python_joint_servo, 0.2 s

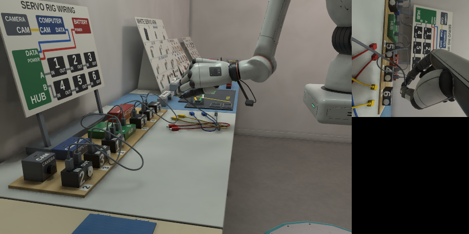R joints -18 27 141 43 -78 -41, 630 59 115, 69 -54 -49, 70 66 26, 0, tips 32 58 173, 31 88 178, 8 53 98, -14 52 85, -30 52 79. Torso joints 584. Base. Camera 407 1161 344, 22 -94 -28, -97 -23 1
arm.servo_j([-0.310, 0.475, 2.462, 0.753, -1.354, -0.718])
arm.gripper.move(0.000)
arm.move_thumb(0.032, 0.058, 0.173)
arm.move_index(0.031, 0.088, 0.178)
arm.move_middle(0.008, 0.053, 0.098)
arm.move_ring(-0.014, 0.052, 0.085)
arm.move_little(-0.030, 0.052, 0.079)
torso.move(0.584)
base.move(0.000, 0.000, 0.000)

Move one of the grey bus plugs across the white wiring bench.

arm.servo_j([-0.244, 0.478, 2.464, 0.521, -1.367, -0.645])
arm.move_thumb(0.032, 0.064, 0.171)
arm.move_index(0.031, 0.083, 0.177)
arm.move_ring(-0.014, 0.051, 0.086)
arm.move_little(-0.029, 0.052, 0.079)
